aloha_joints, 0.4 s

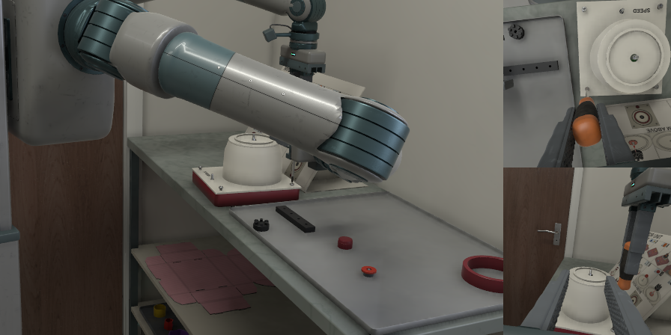R joints 63 67 -90 115 5 30 -122, 520 -138 198, 19 98 -5, 98 -19 0, 50. L joints 104 7 -105 83 105 -79 63, 625 -49 202, 0 0 -100, 16 99 0, 29. Torso joints 766. Base. Camera -430 -1273 554, 58 76 -28, 81 -59 5
[1.813, 0.124, -1.825, 1.443, 1.839, -1.384, 1.103, 0.22, 1.093, 1.164, -1.576, 2.013, 0.093, 0.525, -2.128, 0.39, 0.766, 0.000, 0.000, 0.000]

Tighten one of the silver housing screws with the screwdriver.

[1.854, 0.115, -1.902, 1.457, 1.884, -1.315, 1.911, 0.14, 1.093, 1.164, -1.576, 2.014, 0.092, 0.525, -2.127, 0.39, 0.766, 0.000, 0.000, 0.000]
